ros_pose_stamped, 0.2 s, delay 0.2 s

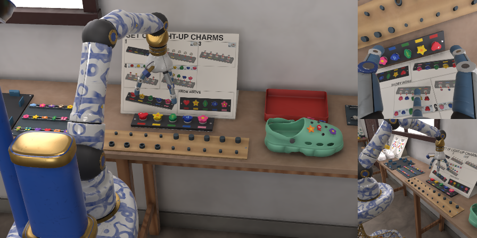R 567 -110 131, -1 1 -100, 72 69 0, 142, tips 0 -82 146, 71 41 147, -71 41 147. Base. Camera -1129 -495 1236, 80 15 -58, 16 -99 -4
pose: {position: {x: 0.5669, y: -0.1098, z: 0.1314}, orientation: {x: -0.391, y: -0.920, z: -0.002, w: 0.006}}
gripper: {position: 0.1421}
thumb: {thumb_x: 0.0000, thumb_y: -0.0821, thumb_z: 0.1465}
index: {index_x: 0.0708, index_y: 0.0405, index_z: 0.1469}
middle: {middle_x: -0.0710, middle_y: 0.0408, middle_z: 0.1468}
base: {forward: 0.0000, left: 0.0000, turn_left: 0.000}

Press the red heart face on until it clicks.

finished: true
